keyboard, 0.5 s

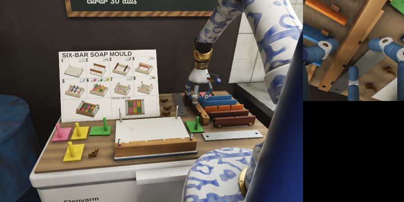R 207 408 805, 0 100 0, -99 0 -13, 51, tips 0 -34 147, 29 17 146, -29 17 146. Base. Camera 1336, 0 46 89, 100 -1 0

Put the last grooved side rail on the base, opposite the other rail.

> a1 f29 x22 thumb 0 12 0 index -9 -6 0 middle 10 -5 0
